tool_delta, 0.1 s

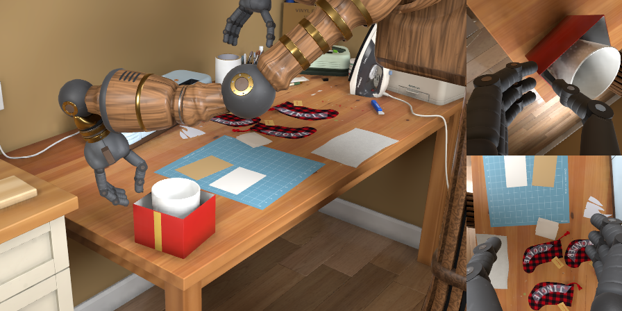R 54 475 1852, -16 92 -37, -83 8 56, 115, tips 0 -67 145, 23 65 147, 0 66 147, -23 64 147. L -211 650 1250, 36 92 13, 88 -38 29, 20, tips 0 20 145, 23 -17 147, 0 -18 147, -23 -18 147. Camera 780, 1 41 91, 100 -2 0

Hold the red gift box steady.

R500501501500500500499t500500500i500500500m500500500r500500500 L500501487499500500500t500501500i500500500m500499500r500500500
